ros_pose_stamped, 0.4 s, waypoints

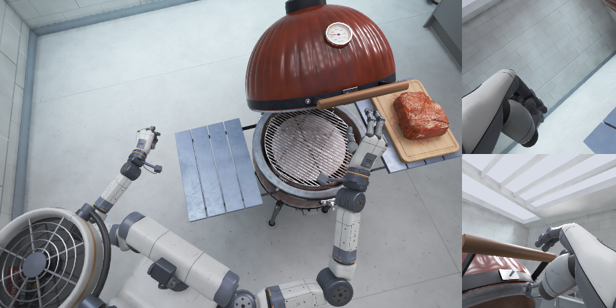R 653 -223 1388, 86 47 -22, 37 -27 89, 64, tips 15 7 125, 24 87 125, 6 87 125, -10 40 66, -21 39 59. L 417 473 1037, 63 21 -75, -71 -25 -66, 0, tips 21 -44 80, 18 -46 124, 6 -44 74, -10 -40 66, -22 -38 60. Camera 144 -170 2108, 30 27 -91, 53 -84 -7
right_pose: {position: {x: 0.6526, y: -0.2234, z: 1.3884}, orientation: {x: 0.533, y: 0.570, z: 0.594, w: 0.198}}
right_gripper: {position: 0.0643}
right_thumb: {thumb_x: 0.0149, thumb_y: 0.0073, thumb_z: 0.1246}
right_index: {index_x: 0.0238, index_y: 0.0866, index_z: 0.1252}
right_middle: {middle_x: 0.0063, middle_y: 0.0865, middle_z: 0.1249}
right_ring: {ring_x: -0.0095, ring_y: 0.0402, ring_z: 0.0663}
right_little: {little_x: -0.0208, little_y: 0.0393, little_z: 0.0592}
left_pose: {position: {x: 0.4171, y: 0.4727, z: 1.0368}, orientation: {x: -0.762, y: 0.542, z: -0.207, w: 0.286}}
left_gripper: {position: 0.0000}
left_thumb: {thumb_x: 0.0209, thumb_y: -0.0439, thumb_z: 0.0803}
left_index: {index_x: 0.0177, index_y: -0.0463, index_z: 0.1240}
left_middle: {middle_x: 0.0061, middle_y: -0.0437, middle_z: 0.0743}
left_ring: {ring_x: -0.0101, ring_y: -0.0401, ring_z: 0.0661}
left_little: {little_x: -0.0222, little_y: -0.0385, little_z: 0.0597}

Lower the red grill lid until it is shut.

right_pose: {position: {x: 0.6231, y: -0.1837, z: 1.4296}, orientation: {x: 0.387, y: 0.672, z: 0.547, w: 0.315}}
right_gripper: {position: 0.0641}
right_thumb: {thumb_x: 0.0151, thumb_y: 0.0072, thumb_z: 0.1241}
right_index: {index_x: 0.0237, index_y: 0.0870, index_z: 0.1252}
right_middle: {middle_x: 0.0063, middle_y: 0.0866, middle_z: 0.1250}
right_ring: {ring_x: -0.0096, ring_y: 0.0404, ring_z: 0.0658}
right_little: {little_x: -0.0215, little_y: 0.0392, little_z: 0.0589}
left_pose: {position: {x: 0.4170, y: 0.4728, z: 1.0368}, orientation: {x: -0.762, y: 0.542, z: -0.207, w: 0.286}}
left_thumb: {thumb_x: 0.0209, thumb_y: -0.0440, thumb_z: 0.0802}
left_index: {index_x: 0.0174, index_y: -0.0471, index_z: 0.1246}
left_middle: {middle_x: 0.0059, middle_y: -0.0436, middle_z: 0.0739}
left_ring: {ring_x: -0.0101, ring_y: -0.0401, ring_z: 0.0666}
left_little: {little_x: -0.0220, little_y: -0.0383, little_z: 0.0604}
